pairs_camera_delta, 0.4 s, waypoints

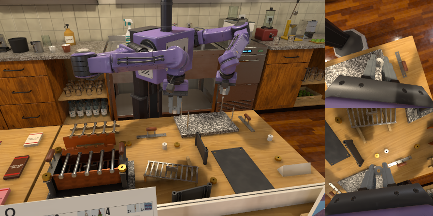R 50 6 851, 0 87 49, -100 -4 7, 21. L 325 -89 1099, 14 58 80, 95 16 -28, 20. Base. Camera 636, 0 -87 -49

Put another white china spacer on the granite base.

R: position x=+0 y=+0 z=+0 grip=-21 | L: position x=+2 y=+6 z=+19 rotation rx=+0.0 ry=+1.0 rz=+0.6 grip=-20 | base forward=+0 left=+0 turn_left=+0.0
